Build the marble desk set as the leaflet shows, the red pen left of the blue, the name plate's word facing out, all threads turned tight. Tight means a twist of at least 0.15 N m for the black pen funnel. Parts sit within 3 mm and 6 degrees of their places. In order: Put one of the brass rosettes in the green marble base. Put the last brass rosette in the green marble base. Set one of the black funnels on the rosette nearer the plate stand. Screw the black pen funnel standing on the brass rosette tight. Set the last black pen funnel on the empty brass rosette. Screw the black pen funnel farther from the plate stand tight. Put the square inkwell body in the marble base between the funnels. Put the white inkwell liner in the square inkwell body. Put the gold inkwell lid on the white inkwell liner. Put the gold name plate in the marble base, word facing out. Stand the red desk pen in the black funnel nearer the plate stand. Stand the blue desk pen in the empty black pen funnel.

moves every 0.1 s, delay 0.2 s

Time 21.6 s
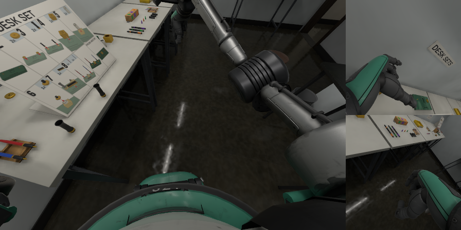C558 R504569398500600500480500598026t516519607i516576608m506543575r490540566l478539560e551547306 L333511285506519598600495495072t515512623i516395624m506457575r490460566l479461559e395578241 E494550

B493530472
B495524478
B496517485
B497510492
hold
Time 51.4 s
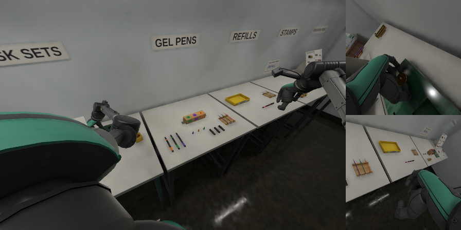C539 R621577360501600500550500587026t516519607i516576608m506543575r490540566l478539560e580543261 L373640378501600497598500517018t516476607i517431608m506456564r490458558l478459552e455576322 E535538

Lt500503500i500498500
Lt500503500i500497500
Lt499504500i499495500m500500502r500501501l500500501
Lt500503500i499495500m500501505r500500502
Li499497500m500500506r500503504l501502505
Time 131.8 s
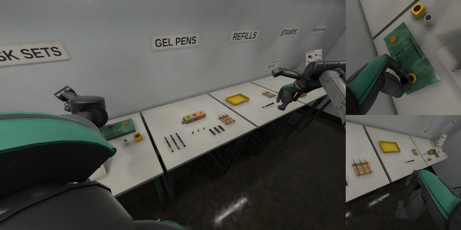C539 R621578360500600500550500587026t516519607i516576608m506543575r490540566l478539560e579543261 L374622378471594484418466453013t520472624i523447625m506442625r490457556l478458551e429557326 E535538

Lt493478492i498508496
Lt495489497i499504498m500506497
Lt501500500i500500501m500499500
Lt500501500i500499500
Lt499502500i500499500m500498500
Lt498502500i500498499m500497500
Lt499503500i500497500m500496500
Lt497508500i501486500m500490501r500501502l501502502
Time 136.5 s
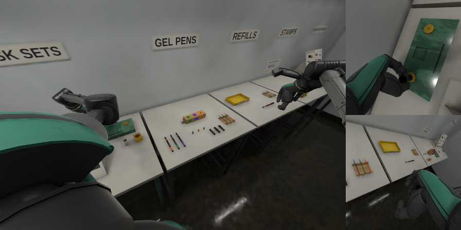C539 R621577360501600500550500587026t516519607i516576608m506543575r490540566l478539560e580543261 L374622377494594467483466407013t516469624i523445624m506436625r490459556l478459551e439557329 E535538

Lt500501500i500499500m500499500l500501501
Lt500501500i500499500
Lt500502500i500498500m500498500
Lt500502500i500498500m500497500
Lt500506500i500491500m500494500r499501502l501500501
Lt499507500i501486500m500494500
Lt499504500i500485500m500497500r499501506l501501505
Lt499502500i499493500r500500504l500501504
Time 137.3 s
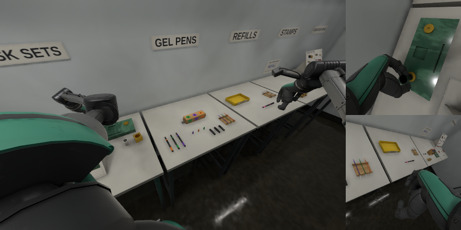C539 R621577360501600500550500587026t516519607i516576608m506543575r490540566l478539560e580543261 L373622377494594466483466408026t516475624i524437625m506431625r491460557l478460552e439557329 E535538

Li499499500r500500503
L502500500r500500502l500500502
Lt500496500i500501501m500503500r500500504l500500503
L501499501t500495500i500503501m500505500
Li500504500m500505500
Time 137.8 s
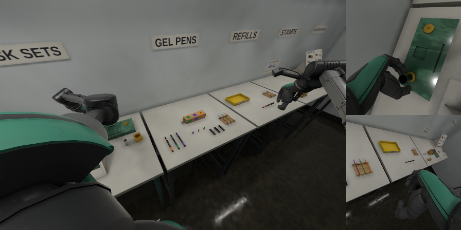C539 R621577360501600500550500587026t516519607i516576608m506543575r490540566l478539560e580543261 L374622377494594466483466408034t515478624i524428625m506429625r490460563l478461557e439557329 E535538

Lt500496500i500506500m500505500
Lt500496500i500506500m500505500
Li500505500m500505500
Lt500501500i500506500m500501500
Li500506500
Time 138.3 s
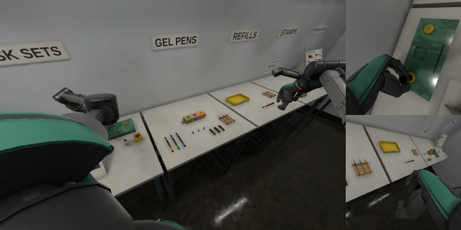C539 R621577360501600500550500587026t516519607i516576608m506543575r490540566l478539560e580543261 L374622377494594466483466408022t515472624i524435626m506436626r490460566l478461559e439557329 E535538

Li500506500
Li500506500
Li500506500
Li500506500
Lt500494499i499503499m500503499
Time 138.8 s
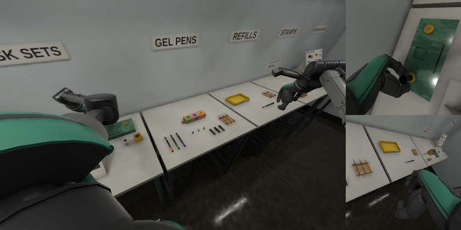C539 R621577360501600500550500587026t516519607i516576608m506543575r490540566l478539560e580543261 L374622377494594466483466408019t515473624i524443626m506436626r490460566l478461559e439557329 E535538

Lt501487497i498506497m500506498r500499498l501500498
L500500499r500500497
Lt501486496i498506497m500507497l501499497
Lt500485496i498507497m500508497r500500497
Lt500484495m500509496r500500497l501500498
Lt500483495i499508497m500510496r500500497l500500498
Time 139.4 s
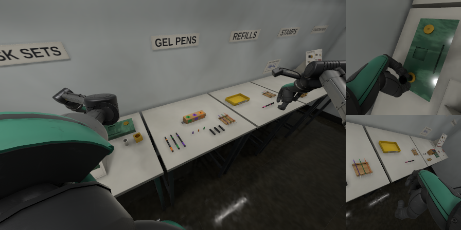C539 R621577360501600500550500587026t516519607i516576608m506543575r490540566l478539560e580543261 L374622377494594466483466408014t516470624i523446625m506437625r490460563l479460557e439557329 E535538

Lt500488497i499506498m500507498
Lt500497499i500501499m500502499r500500501l500500501
Lt500501500i499499500m500499500
Lt500502500i499498500m500498500
Lt500502500i499498500m500498500
Lt500502500i500498500m500497500
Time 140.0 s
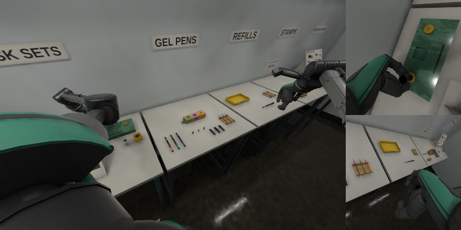C539 R621577360501600500550500587026t516519607i516576608m506543575r490540566l478539560e580543261 L374622377494594466483466408015t516471624i524445625m507436625r490460561l479460555e439557329 E535538

Lt500506500i500491500m500494500r500500501l500500501
Lt499506500i501484500m500493500r500500502l500500502
Lt499504500i500483499m500496500
Lt499501500i500492500r500500502l500500502
Li500499500r500500502
L502499500
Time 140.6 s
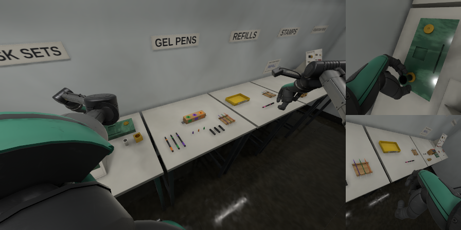C539 R621577360501600500550500587026t516519607i516576608m506543575r490540566l478539560e580543261 L374622377494594466483466408034t515478624i524430625m507428625r491460563l479460557e439557329 E535538

L502499501t500496500m500503500l500501501
Lt500495500i500504500m500505500
L500500500m500505500
Lt500496500i500504500m500505500
Lt500496500i500504500m500505500
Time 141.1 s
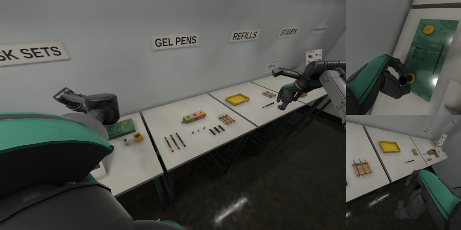C539 R621577360501600500550500587026t516519607i516576608m506543575r490540566l478539560e580543261 L374622377494594466483466408030t515475624i524429625m507431625r491460565l478461559e440557329 E535538

Li500504500m500505500
Lt500502500i500504500m500505500
Li500504501m500500499
Li500504501
Li500505500
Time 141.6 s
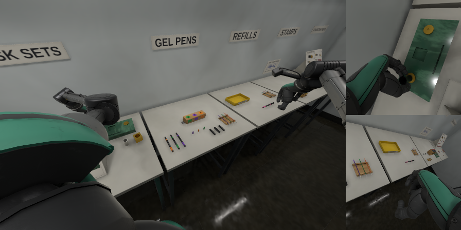C539 R621577360501600500550500587026t516519607i516576608m506543575r490540566l478539560e580543261 L374622377494594466483466408022t515473625i524436625m507437626r491460565l478461559e440557329 E535538

Li500507499
Li500507500m500499501
Li500505500
Li500506500
Lt500492499i499503499m499504499
